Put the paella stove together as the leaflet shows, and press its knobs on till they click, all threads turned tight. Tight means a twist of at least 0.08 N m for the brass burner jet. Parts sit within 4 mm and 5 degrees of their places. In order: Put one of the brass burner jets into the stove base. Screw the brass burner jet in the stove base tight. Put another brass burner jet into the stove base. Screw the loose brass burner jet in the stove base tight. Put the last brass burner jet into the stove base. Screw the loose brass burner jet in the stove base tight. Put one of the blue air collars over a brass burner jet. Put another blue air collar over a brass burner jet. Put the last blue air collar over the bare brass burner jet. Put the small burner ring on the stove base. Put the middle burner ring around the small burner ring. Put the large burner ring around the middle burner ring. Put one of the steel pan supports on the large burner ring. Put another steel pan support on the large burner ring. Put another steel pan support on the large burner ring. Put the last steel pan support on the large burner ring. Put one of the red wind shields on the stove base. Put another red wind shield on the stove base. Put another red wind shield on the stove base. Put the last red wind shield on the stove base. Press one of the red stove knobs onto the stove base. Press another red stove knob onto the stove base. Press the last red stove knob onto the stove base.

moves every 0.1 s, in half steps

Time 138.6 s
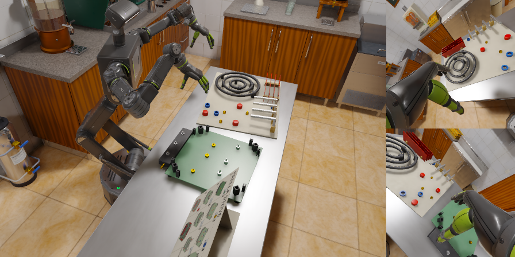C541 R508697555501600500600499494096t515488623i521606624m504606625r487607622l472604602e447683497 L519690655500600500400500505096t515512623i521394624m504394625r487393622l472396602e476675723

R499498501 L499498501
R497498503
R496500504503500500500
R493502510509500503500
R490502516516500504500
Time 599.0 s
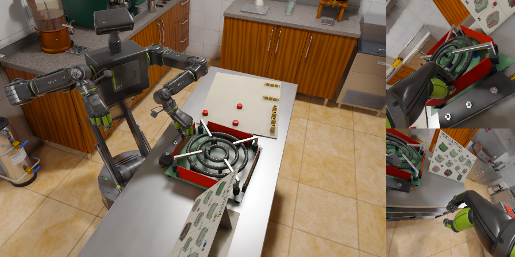C541 R417695478500600499562499422024t515528625i523566625m506566625r490540566l478539559e329674501 L497738509509600498412509546000t515459624i523446625m507447625r490457556l478458551e513685586

L500508503
L500508503
L500508503
L500508503
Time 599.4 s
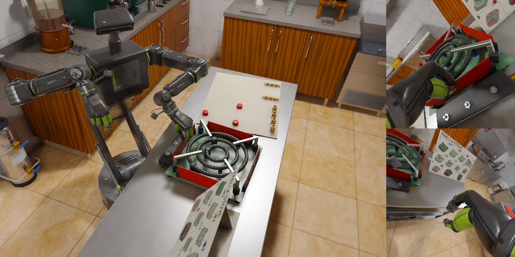C541 R417695478500600499562499422024t515528625i523566625m506566625r490540566l478539559e329674501 L497740509509600498412509546000t515459624i523446625m507447625r490457556l478458551e513686586

L500510503
L500510503
L500510503
L500498503500500500500
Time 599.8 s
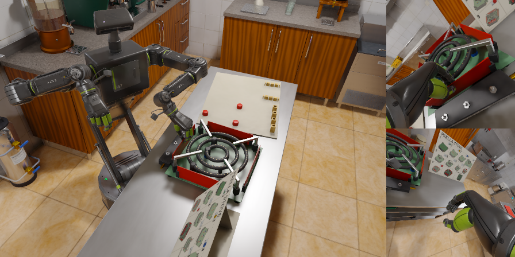C541 R416695479501600499562499422024t515528625i523566625m506566625r490540566l478539559e329674501 L497741509509600497412509546000t515459624i523446625m507447625r490457556l478458551e513687586

hold
hold
hold
hold
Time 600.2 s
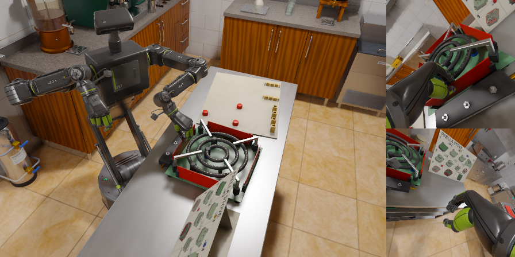C541 R417695478500600499562499422024t515528625i523566625m506566625r490540566l478539559e329674501 L497741509509600497412509546000t515459624i523446625m507447625r490457556l478458551e513687586

hold
Lt500484494i499508497
L500498503501500501500t500492498i500504499m499505498
Lt500501500i500499500m500499500
L500498503t500502500i500498500m500498500
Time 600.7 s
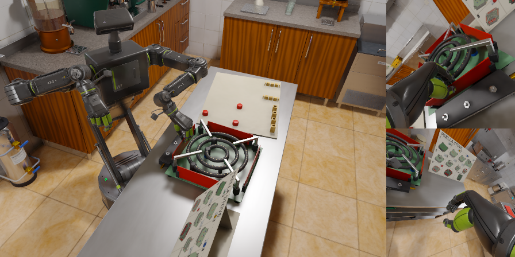C541 R417695478501600499562499422024t515528625i523566625m506566625r490540566l478539559e329674501 L497740509509600498412508546000t515460624i524445625m506446626r490457556l478458551e513687586

Lt500504500i500496500m500496500
Lt500508500i500492500m500491500r500502502l500501502
Lr500501503l500501503
Li500496500m500495500r500502507l501502506
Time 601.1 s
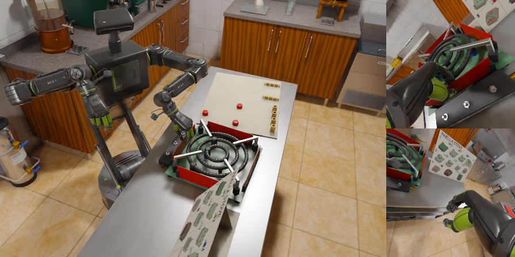C541 R417695478500600499562499422024t515528625i523566625m506566625r490540566l478539559e329674501 L497741509509600498412508546014t515467624i523438625m506438626r490459557l478459552e513687586

Ll500500504
Lr500501503l500500502
L502486504t500510500i500490500m500491500r500500502l500500502
L503464506t500515500i500486500m500486500r500500502
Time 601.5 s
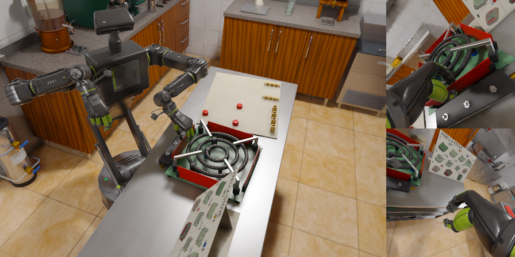C541 R417695478500600499562499422024t515528625i523566625m506566625r490540566l478539559e329674501 L497740509509600498412508546021t515471624i524435625m506435626r490460563l478460556e513687586

L513440512500502500500
L530422526500504500500i500494500r500500502l500500501
L552422541500506503500l500500501
L573442559500508503500e544474581
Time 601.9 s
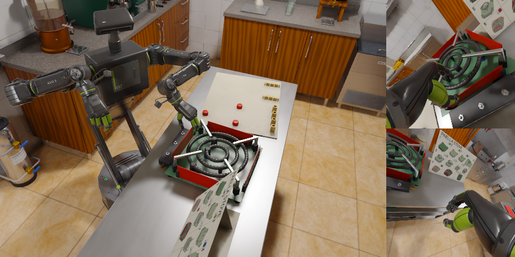C541 R416695478501600499562499422024t515528625i523566625m506566625r490540566l478539559e329674501 L504725513508600498413508549045t515483624i524423625m506423626r490460565l478460558e517681593

L588466570500510503500e549488597
L595480574500512503500l501501501e546502605
L595488574502512504500e538510602
L595494574503510503500e530516604
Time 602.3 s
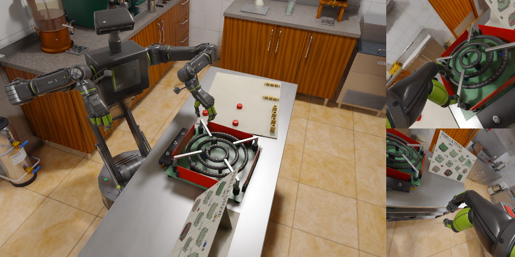C541 R417695478500600499562499422024t515528625i523566625m506566625r490540566l478539559e329674501 L523720529506600498417506556046t515484624i524423625m506423626r490460566l479461559e527680615

L595498574501510501500e522518601
L595500574500512503500e515522597
L595502574500512503500e508522590
L593510573502512504500e502522582
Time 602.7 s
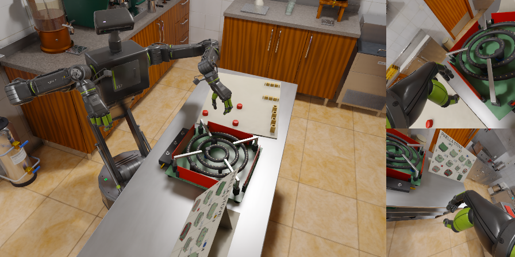C541 R417695478501600499562499422024t515528625i523566625m506566625r490540566l478539559e329674501 L544721544504600498422504563046t515484624i524423625m506423626r490460566l479461560e530684637

L592522572502510504500e499526571
L586538566501510501500e496524562
L572560555501510501500
L550580540500508500500
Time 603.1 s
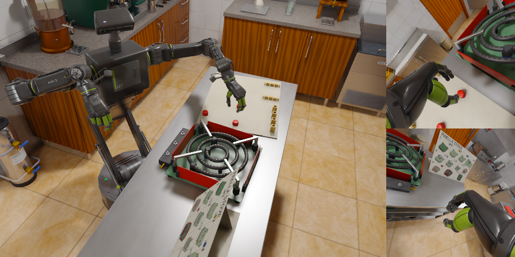C541 R417695479500600499562499422024t515528625i523566625m506566625r490540566l478539559e329674501 L562729558501600500427501569046t515484624i524423625m506423626r490460566l479461560e530690650

L529582525500504500500
L513564512500502500500
L504540504
L500516503
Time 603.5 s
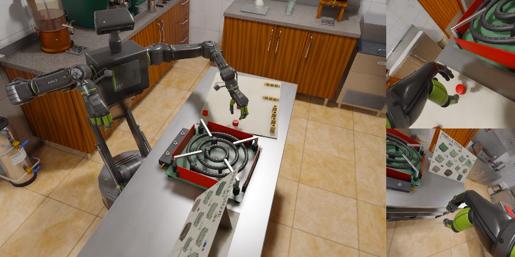C541 R417695479500600499562499422024t515528625i523566625m506566625r490540566l478539559e329674501 L567744562501600500429501570046t515484624i524423625m506423626r490460566l479461560e529694653

hold
hold
L497498500
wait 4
L497496500
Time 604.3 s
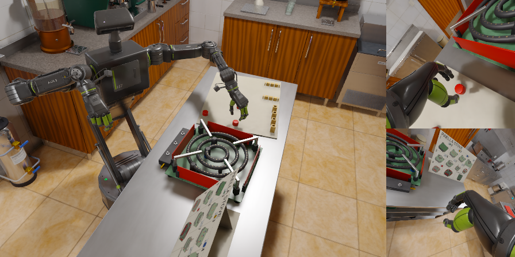C541 R417695479500600499562499422024t515528625i523566625m506566625r490540566l478539559e329674501 L567744562501600500429501570046t515484624i524423625m506423626r490460566l479461560e529695653

L496496499
hold
hold
hold
L499512501
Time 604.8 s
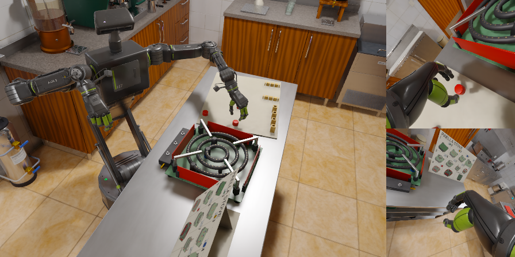C541 R417695478500600499562499422024t515528625i523566625m506566625r490540566l478539559e329674501 L567744561501600500429501570046t515484624i524423625m506423626r490460566l479461560e529695653

L499528501
L497540503501502501500
L497540503
L499534501
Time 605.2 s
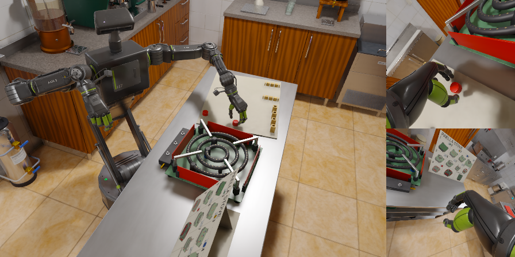C541 R417695478500600499562499422024t515528625i523566625m506566625r490540566l478539559e329674501 L566752562500600500430500571046t515484624i524423625m506423626r490460566l479461560e529697653

L499524501
L499512501
L499502501
hold
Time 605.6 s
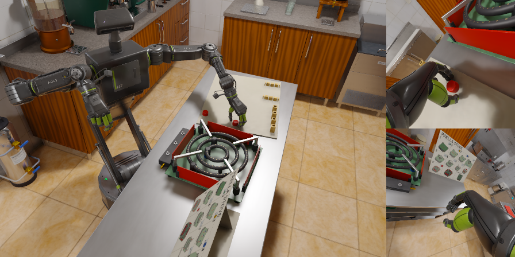C541 R417695479500600499562499422024t515528625i523566625m506566625r490540566l478539559e329674501 L566756562500600500430500571046t515484624i524423625m506423626r490460566l479461560e530698652

hold
Lt500495500i500505500m500506500
hold
Lt500495500i500505500m500506500
Lt500496500i500505500m500506500
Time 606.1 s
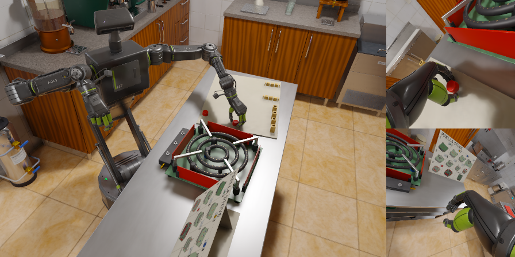C541 R417695479500600499562499422024t515528625i523566625m506566625r490540566l478539559e329674501 L566756562500600500430500571035t515479624i524429625m506429626r490460566l479461560e530698652

Lt500496500i500505500m500506500
Lt500496500i500505500m500506500
Lt500501500i500505500m500501500
Lt500501500i500505500m500500499
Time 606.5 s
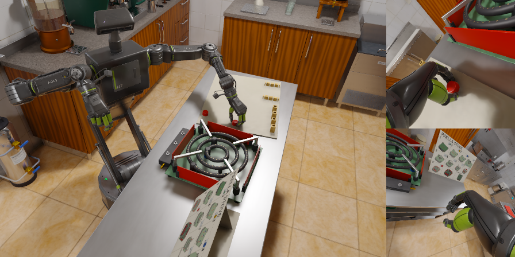C541 R417695479500600499562499422024t515528625i523566625m506566625r490540566l478539559e329674501 L566756562500600500430500571030t515479625i524434626m506433626r490460566l479461560e530698652

Lt500498500i500501500m500502499
Lt501487498i499503499m500506498r500500499l500500499
Lt502480495i499506498m500509497r500500497l500500497
Li499507498m499509497l501500497
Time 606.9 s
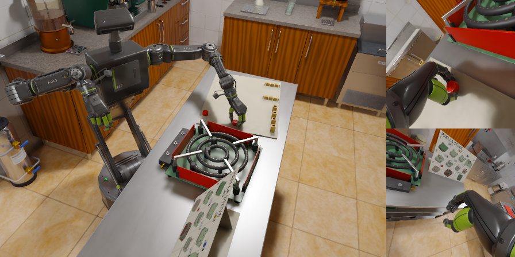C541 R417695479500600499562499422024t515528625i523566625m506566625r490540566l478539559e329674501 L566756562500600500430500571026t515475624i524435626m507434625r490460564l479461558e530698652

Li499508498m499510497r500500497
Lr500500497l501499497
hold
Lt500484496m500510496r500500497l500500498
Lr500500497l500500498
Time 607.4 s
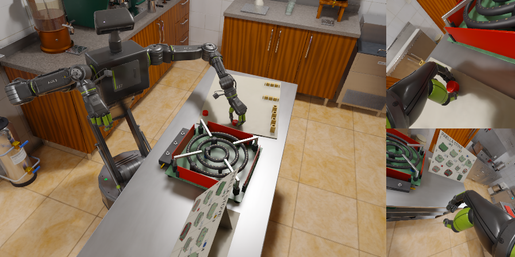C541 R417695479500600499562499422024t515528625i523566625m506566625r490540566l478539559e329674501 L566756562500600500430500571025t516475624i524435625m506434626r491460560l479460554e530698652

L499494501
L499484501
L499470501r499499498l500499499
L496456499499502501500e501482501
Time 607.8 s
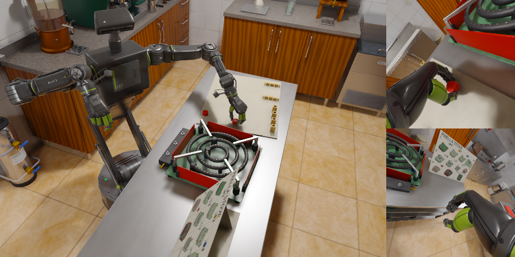C541 R417695479500600499562499422024t515528625i523566625m506566625r490540566l478539559e329674501 L566753562500600500429500571025t515475624i524435625m506435625r490460558l479460552e529697653

L490444499500506500500
L484422496500514500500r500498499l500499499
L476404493500520500500
L459394485500524500500t500482495i499508497m500511496
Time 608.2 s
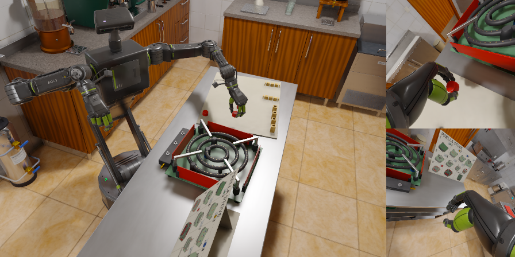C541 R417695478500600499562499422024t515528625i523566625m506566625r490540566l478539559e329673501 L564737560500600500436500577025t515475624i523435625m506435625r490458556l478459551e529693653

L442400477500530500500
L420424468500532500500t500481495i499509497e501472482
L402446461500534500500t501479494m499512495
L393466458500536500500
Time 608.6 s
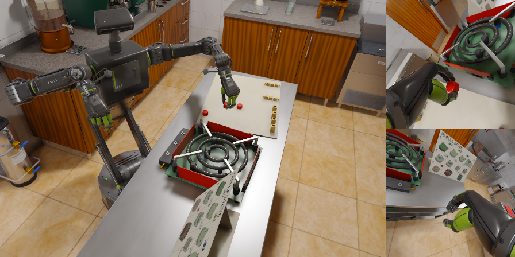C541 R417695479500600499562499422024t515528625i523566625m506566625r490540566l478539559e329674501 L548721554500600500456500590025t514475624i524436625m506435625r490458556l478458551e530687650

L389480454500536500500t502478494i498509497m499513495
L390494456500536500500t502477493i498510497
L387500456500536500500e503490453
L389508457500534500500e502490449
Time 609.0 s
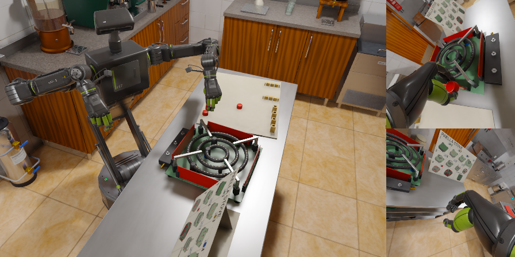C541 R417695478500600499562499422024t515528625i523566625m506566625r490540566l478539559e329674501 L524719543501600500482500598025t515475624i523436625m506435625r490458556l478458551e530686641

L389516457499534501500e500496442
L396534458500532503500e500506442
L407552464500530500500
L432574473500526500500
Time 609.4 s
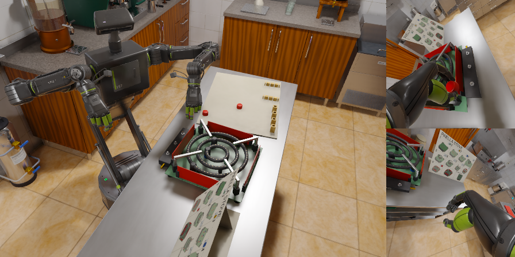C541 R417695478500600499562499422024t515528625i523566625m506566625r490540566l478539559e329674501 L501726534501600500506500600025t515475624i523436625m506435625r490458556l478458551e530686629

L454586484499522501500
L479576493499512501500
L492554500499506501500
L497526503
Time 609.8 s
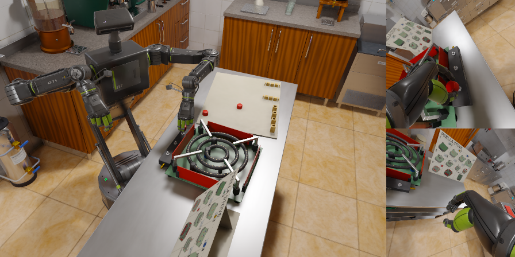C541 R417695478500600499562499422024t515528625i523566625m506566625r490540566l478539559e329674501 L495742531500600500516500599025t515475624i523436625m506435625r490458556l478458551e530694625

hold
hold
hold
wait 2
L503498503
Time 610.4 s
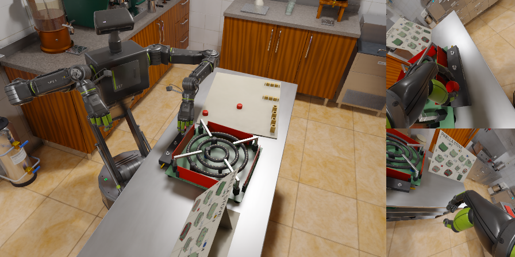C541 R417695478500600499562499422024t515528625i523566625m506566625r490540566l478539559e329674501 L495743531500600500517500599025t515475624i523436625m506435625r490458556l478458551e530694625

hold
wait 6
Lt501478494m500514494
L497500503499500499500
L496504502497500497500
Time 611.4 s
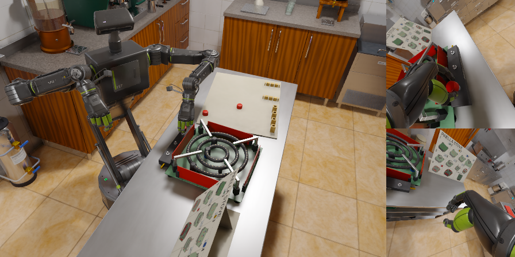C541 R417695478500600499562499422024t515528625i523566625m506566625r490540566l478539559e329674501 L495743531500600499517501599025t515475624i523436625m506435625r490458556l478458551e531695625

L496508502497500497500
L496506502
L499506501499500499500
L500508503
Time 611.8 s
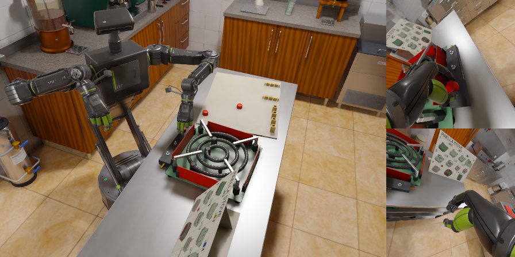C541 R417695478500600499562499422024t515528625i523566625m506566625r490540566l478539559e329674501 L495745531502600498517502599025t515475624i523436625m506435625r490458556l478458551e531695625

L500510503e500500500
L500508503e500498500
L500508503
L500510503
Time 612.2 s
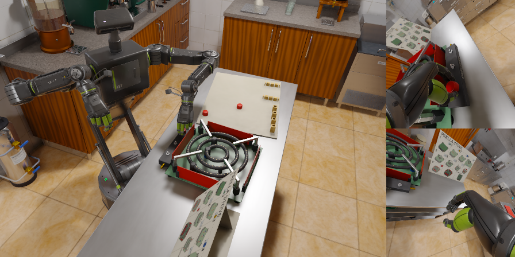C541 R417695478500600499562499422024t515528625i523566625m506566625r490540566l478539559e329674501 L495747531502600498517502599025t515475624i523436625m506435625r490458556l478458551e531696625

L499510501
L500510503
L500498503
hold
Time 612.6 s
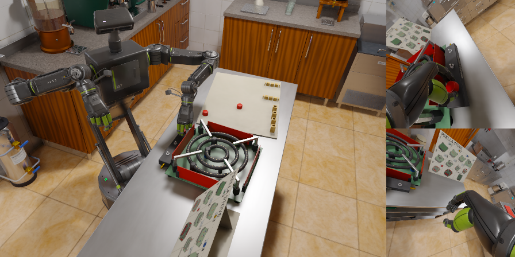C541 R416695479501600499562499422024t515528625i523566625m506566625r490540566l478539559e329674501 L495748531502600498517502599025t514475624i523436625m506435625r490458556l478458551e531696625

hold
hold
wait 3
L500502503
L500506506i499509498
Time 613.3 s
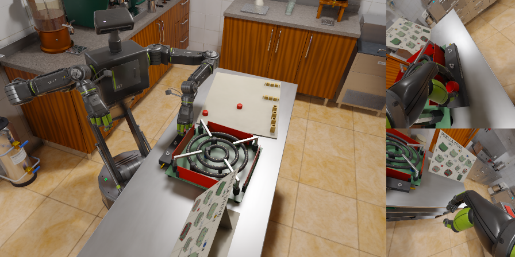C541 R417695478500600499562499422024t515528625i523566625m506566625r490540566l478539559e329674501 L495748531502600498517502599025t514475624i523437625m506435625r490458556l478458551e531696625

L500510506
L502514504
L502518504501500501500
L502520504
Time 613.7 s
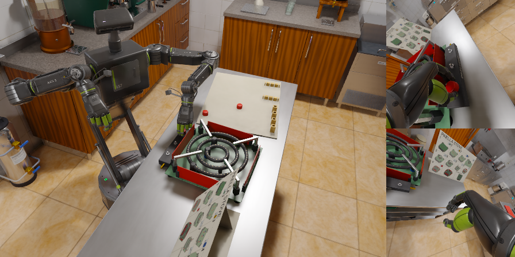C541 R416695479501600499562499422024t515528625i523566625m506566625r490540566l478539559e329674501 L495748531502600497517503599024t514475624i524437625m506436625r490458556l478458551e531697625

L502524504
L500526506
L501500501500500500500t503477493i499509497m499511496
L502498504501500501500
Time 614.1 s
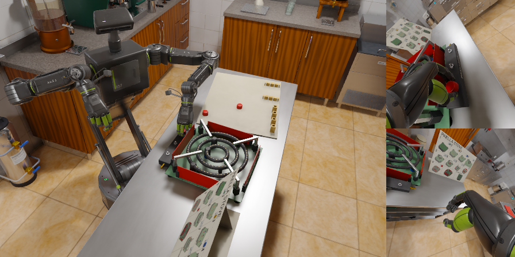C541 R416695479501600499562499422024t515528625i523566625m506566625r490540566l478539559e329674501 L495748531502600497517503599024t514475624i524437625m506435625r490458556l478458551e531697625

hold
hold
L500500503
hold
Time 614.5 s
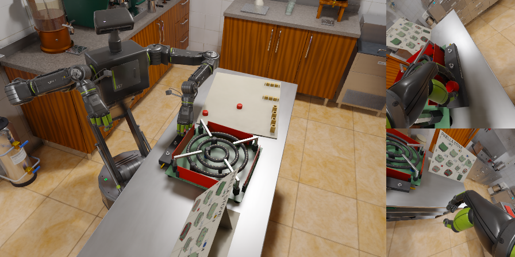C541 R417695478500600499562499422024t515528625i523566625m506566625r490540566l478539559e329674501 L495748531501600497517503599024t515475624i524437625m506435625r490458556l478458551e531697625

Lt502479494i498509497m500511496
L502500504t501491498i499504499m500505499
Lt500501500i500499500m500499500
L500498503t500503500i500498500m500498500
Lt500504500i500496500m500496500
L500498503t500510500i500487500m500489500r500502502l500501502
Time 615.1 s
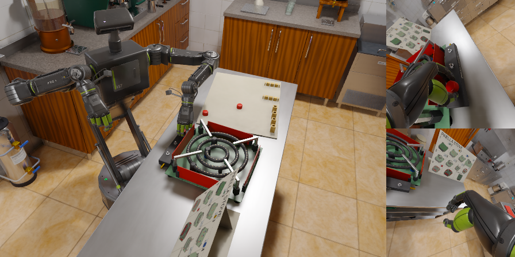C541 R417695478500600499562499422024t515528625i523566625m506566625r490540566l478539559e329674501 L495748531501600497517502599030t515478624i524434625m506432625r490458556l478458551e531697625

Lt500508500i500487500r500502506l500502505
Lt500504500i500492500l500501504
Lm500498500l500501503
L500496503t500499500r500500502l501500503
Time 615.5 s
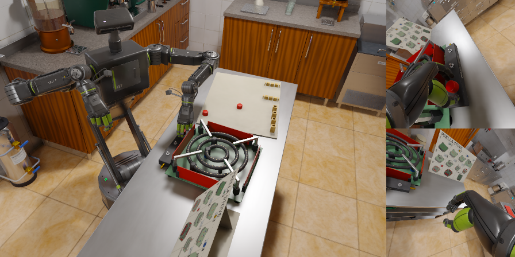C541 R417695478500600499562499422024t515528625i523566625m506566625r490540566l478539559e329674501 L495748531501600497517503599048t515485624i524422625m506422625r490460562l478460555e531697625

L500476506r500500502l501500504
L504452510501502499500r500500502l501500504
L518434531501514499500r500500502l500500502
L532426556501528501500r500500502
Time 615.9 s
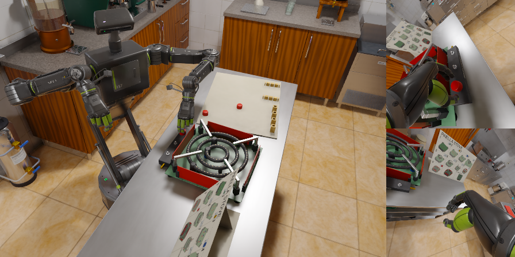C541 R417695478500600499562499422024t515528625i523566625m506566625r490540566l478539559e329674501 L496740534502600498521502598047t515484624i524422625m506422625r490460564l479460560e531693629

L548442582501540501500
L560466599501548501500
L564486606503552503500
L566494608504554501500e489508575
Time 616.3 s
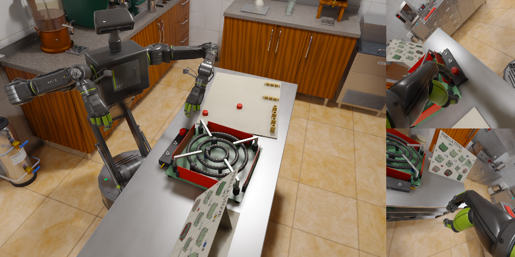C541 R417695479501600499562499422024t515528625i523566625m506566625r490540566l478539559e329674501 L508731554501600498551501586047t515484624i524422625m506422625r490460566l479460560e530694647

L564502606503554500500e487504563
L563510605503552500500
L557530596503548500500
L548548582503540500500
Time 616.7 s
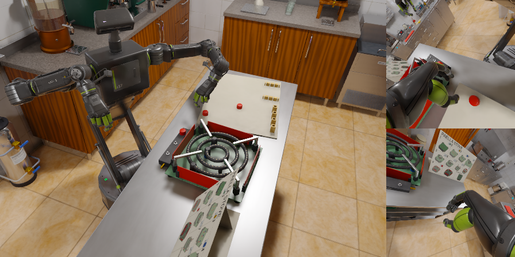C541 R417695479500600499562499422024t515528625i523566625m506566625r490540566l478539559e329674501 L521734575501600499579500561047t515484624i524422625m506422625r490460566l479460560e528696659

L532554553503526500500
L515548528503512500500
L504528510
hold
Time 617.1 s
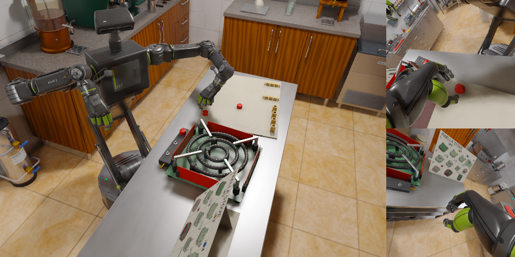C541 R417695478500600499562499422024t515528625i523566625m506566625r490540566l478539559e329674501 L526744583501600501586499551047t515484624i524422625m506422625r490460566l479460560e527698662

L497498500500500500500
hold
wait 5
L497500500
hold
